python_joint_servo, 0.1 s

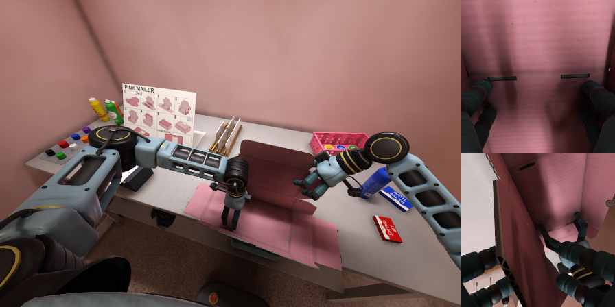R joints 50 43 -42 107 92 -89 -108, 450 -96 167, -6 57 -82, -93 27 26, 36, tips 19 -26 111, 19 26 110, -19 26 111, -19 -26 111. L joints 82 35 -104 113 -104 76 76, 384 83 16, 0 -1 -100, 100 -9 0, 98, tips 18 56 131, 19 -58 131, -19 -58 132, -19 57 132. Torso joints 668. Base. Head 17 45. Camera 131 24 571, 68 21 -71, 29 -96 0
right.servo_j([0.876, 0.752, -0.732, 1.862, 1.612, -1.558, -1.878])
right.gripper.move(0.036)
right.move_thumb(0.019, -0.026, 0.111)
right.move_index(0.019, 0.026, 0.110)
right.move_middle(-0.019, 0.026, 0.111)
right.move_ring(-0.019, -0.026, 0.111)
left.servo_j([1.431, 0.608, -1.808, 1.976, -1.809, 1.321, 1.325])
left.gripper.move(0.098)
left.move_thumb(0.018, 0.056, 0.131)
left.move_index(0.019, -0.058, 0.131)
left.move_middle(-0.019, -0.058, 0.132)
left.move_ring(-0.019, 0.057, 0.132)
torso.move(0.668)
base.move(0.000, 0.000, 0.000)
head.move(0.298, 0.782)

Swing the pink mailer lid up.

right.servo_j([0.875, 0.753, -0.731, 1.865, 1.612, -1.557, -1.876])
right.move_ring(-0.019, -0.027, 0.110)
left.servo_j([1.430, 0.605, -1.809, 1.973, -1.809, 1.323, 1.324])
left.gripper.move(0.096)
left.move_thumb(0.019, 0.055, 0.132)
left.move_middle(-0.019, -0.057, 0.132)
left.move_ring(-0.019, 0.054, 0.133)
head.move(0.296, 0.782)
